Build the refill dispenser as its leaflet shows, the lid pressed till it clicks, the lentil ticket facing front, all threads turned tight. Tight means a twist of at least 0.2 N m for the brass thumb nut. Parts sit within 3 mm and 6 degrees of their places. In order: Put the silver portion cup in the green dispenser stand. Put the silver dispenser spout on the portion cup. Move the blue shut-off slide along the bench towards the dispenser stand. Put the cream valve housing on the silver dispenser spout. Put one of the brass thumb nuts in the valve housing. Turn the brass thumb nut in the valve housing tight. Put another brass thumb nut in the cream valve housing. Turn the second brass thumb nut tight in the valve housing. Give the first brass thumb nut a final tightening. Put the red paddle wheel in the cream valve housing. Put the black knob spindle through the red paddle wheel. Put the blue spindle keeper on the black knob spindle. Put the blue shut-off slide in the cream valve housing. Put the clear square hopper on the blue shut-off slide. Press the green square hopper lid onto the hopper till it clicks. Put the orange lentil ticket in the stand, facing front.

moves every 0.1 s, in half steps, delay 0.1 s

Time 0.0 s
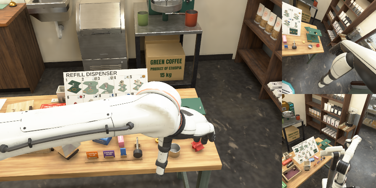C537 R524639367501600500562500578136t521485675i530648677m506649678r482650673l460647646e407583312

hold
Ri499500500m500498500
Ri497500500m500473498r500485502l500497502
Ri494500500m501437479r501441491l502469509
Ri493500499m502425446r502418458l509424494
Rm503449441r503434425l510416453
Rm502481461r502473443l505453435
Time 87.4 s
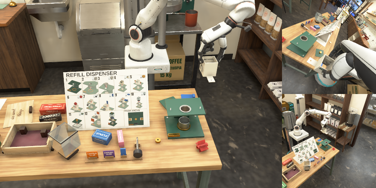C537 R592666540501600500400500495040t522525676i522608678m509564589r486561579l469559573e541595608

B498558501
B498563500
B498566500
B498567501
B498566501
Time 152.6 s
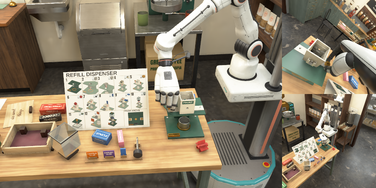C537 R531696483499600500506500400011t521543677i522587679m509563599r486558588l469558580e610589558

Rt494498500i505502500
Rt487502500i511498500
Rt484507500i515494500
Rt487509500i512492500
Rt496509500i505492499
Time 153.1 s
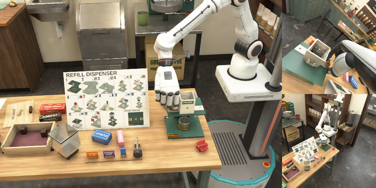C537 R531696483499600500506500400009t506544677i537585679m509563599r486558588l469558580e610589557

Rt504509499i498491498
Rt508510499i495490497
Rt508506500i495494499
Rt508505500
Rt509505499i496496498
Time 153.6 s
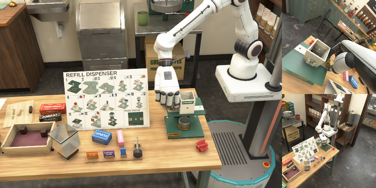C537 R531696483499600500506500400000t505551677i537578678m509563599r486558588l469558580e610589557

Rt510504499i495496497
Rt512504498i494496497
Rt512505498i493495497
Rt513506498i493494497
Rt512508498i494493497
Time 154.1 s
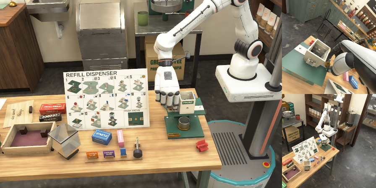C537 R531696483499600500506500400007t513545677i529584678m509563599r486558588l469558580e610589557

Rt510509498i495492498
Rt504500500i497500500
Rt502497500i499502500
Rt500496499i500503499
Rt497497499i503502499
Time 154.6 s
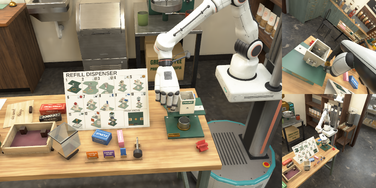C537 R531696483499600500506500400013t521542677i522588679m509563599r486558588l469558580e610589558

Rt490500500i509500500
Rt484505500i514495500
Rt485509500i514492500
Rt492509500i508492500
Rt501509500i500492499
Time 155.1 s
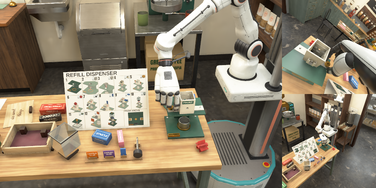C537 R531696483499600500506500400006t503546677i539583678m509563599r486558588l469558580e610589557

Rt507510499i495491498
Rt508509499i494491498
Rt508506500i496495499
Rt509505499i496495498
Rt510505499i495496498
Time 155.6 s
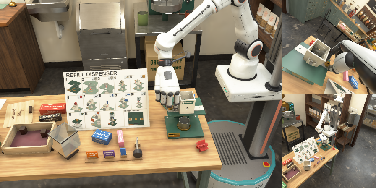C537 R531696483499600500506500400000t505550677i536579679m509563599r486558588l469558580e610589558

Rt511505498i494496497
Rt512506498i494495497
Rt512507498i494494497
Rt511508498i494493498
Rt510509497i495492497
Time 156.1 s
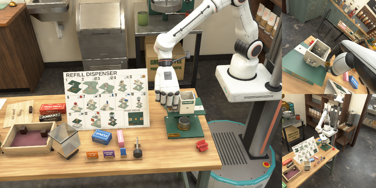C537 R531696483499600500506500400007t515545677i527584678m509563599r486558588l469558580e610589557

Ri497492497
Rt503498500i498502500
Rt502495500i500505500
Rt499495500i501504500
Rt493498500i507501500
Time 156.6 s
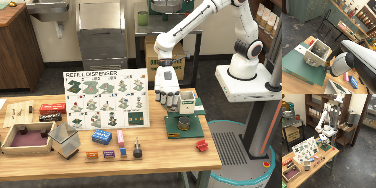C537 R531696483499600500506500400014t521541677i522589678m509563599r486558588l469558580e610589558

Rt486503500i513497500
Rt484508500i515493500
Rt489509500i510492500
Rt497509499i502492499
Rt505509499i497491498
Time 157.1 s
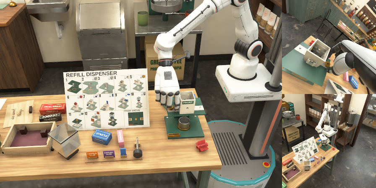C537 R531696483499600500506500400003t503548677i540582679m509563599r486558588l469558580e610589557

Rt508510499i495490497
Rt508506500i496494498
Rt508505500
Rt509504499i495496498
Rt510504499i494496498
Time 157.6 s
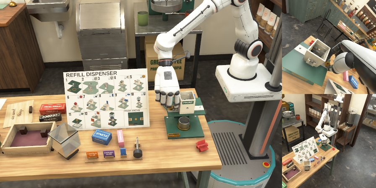C537 R531696483499600500506500400000t506551677i537578678m509563599r486558588l469558580e610589557

Rt512504499i493496498
Rt512505498i493495497
Rt513507498i494494497
Rt512508497i495493497
Rt510509497i496491497
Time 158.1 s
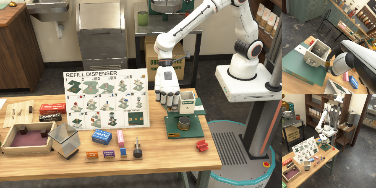C537 R531696483499600500506500400009t516544677i526586678m509563599r486558588l469558580e610589557

Rt504499500i497500500
Rt502496500i499503500
Rt500496500i500504500
Rt495498500i504502500
Rt489501500i511499500
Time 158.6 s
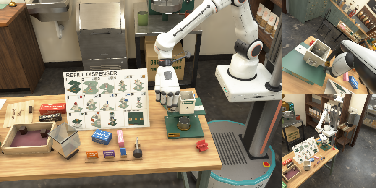C537 R531696483499600500506500400015t521540677i523590678m509563599r486558588l469558580e610589558

Rt484506500i515494500
Rt486509500i513492500
Rt494509499i506492499
Rt502509499i499491498
Rt507509499i495490497
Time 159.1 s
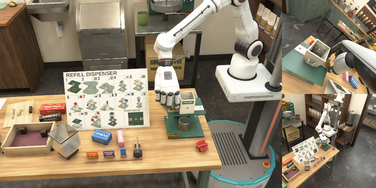C537 R531696483499600500506500400001t503550676i540581678m509563599r486558588l469558580e610589557

Rt509507500i495493498
hold
Rt509505499i495495498
Rt510505499i495496498
Rt511505499i493496498
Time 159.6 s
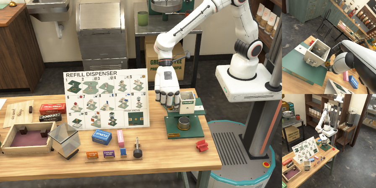C537 R531696483499600500506500400002t507549677i536580678m509563599r486558588l469558580e610589558

Rt512506498i493495497
Rt512507497i493494497
Rt511508497i494493497
Rt510509498i496492498
Rt504500500i497501500
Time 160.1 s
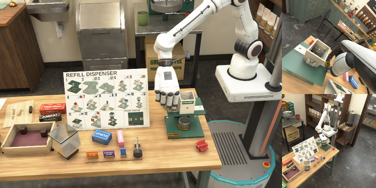C537 R531696483499600500506500400008t517544677i525585678m509563599r486558588l469558580e610589557

Rt502497500i499502500
Rt501495500i499504500
Rt499497500i502503500
Rt492500500i508501500
Rt485504500i514496500
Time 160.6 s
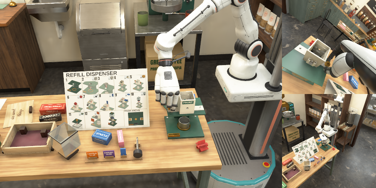C537 R531696483499600500506500400015t520540677i524590679m509563599r486558588l469558580e610589558

Rt484508500i515492500
Rt490509499i509492499
Rt499509500i501492499
Rt506509499i496491498
Rt508509499i494491498
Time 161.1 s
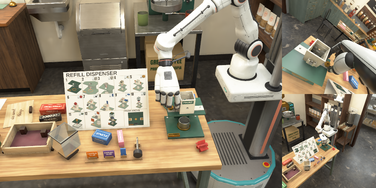C537 R531696483499600500506500400000t503551677i539579678m509563599r486558588l469558580e610589557

Rt508505500i496495499
Rt508504500i496496498
Rt510504499i496496498
Rt511504499i495496498
Rt512505498i494496497
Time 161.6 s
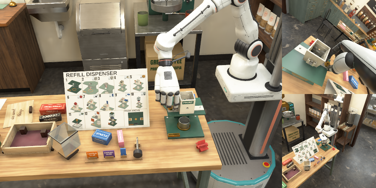C537 R531696483499600500506500400000t507550677i535580678m509563599r486558588l469558580e610589557

Rt512506498i493495497
Rt512507498i493494497
Rt511508498i494493498
Rt510509498
Rt505499500i498501500
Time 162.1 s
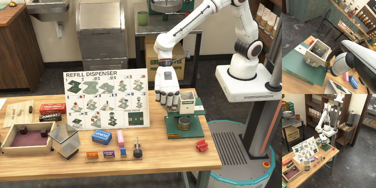C537 R531696483499600500506500400009t518544677i523586679m509563599r486558588l469558580e610589557

Rt502496499i499504499
Rt500495499i500504499
Rt494497500i505502500
Rt487502500i512498500
Rt484507500i516493500
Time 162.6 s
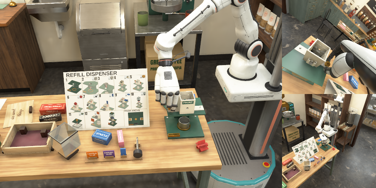C537 R531696483499600500506500400016t519540676i524590678m509563599r486558588l469558580e610589558

Rt487509500i512492500
Rt495509500i504492500
Rt503509500i497491499
Rt508510499i494490498
Rt509506500i496494498
